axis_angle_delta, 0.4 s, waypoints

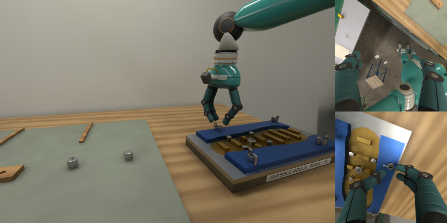R 374 -490 920, 0 0 -100, 99 -10 0, 22, tips 0 -20 146, 12 19 147, -12 19 147. L 327 330 1317, 0 0 -100, 0 -100 0, 126, tips 0 75 145, 12 -74 147, -12 -74 147. Base. Head -46 16. Camera 173 -67 1066, 67 -69 -28, -72 -70 0

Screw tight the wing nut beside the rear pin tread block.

right position: 0.0 0.0 -1.8; gripper: 2.1; thumb: 0.0 0.1 0.0; index: 0.0 -0.1 0.0; middle: 0.0 -0.1 0.0
left position: 0.0 -0.1 -0.1
base: 0.0 0.0 0.0
head: 0.1 -0.2
